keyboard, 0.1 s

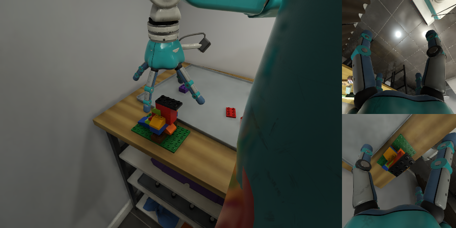R -13 222 348, 1 100 1, -55 2 -84, 126, tips 0 -73 123, 94 0 110, 0 72 123, -96 0 108. L -295 190 -511, 0 100 0, 53 0 85, 126, tips 0 73 123, 73 0 123, 0 -73 123, -73 0 123. Base. Head -58 40. Camera 376, 0 64 77, 100 0 0

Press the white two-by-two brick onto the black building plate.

R> d3 r7 w1 e1 x13 thumb 0 8 0 middle 0 -8 0
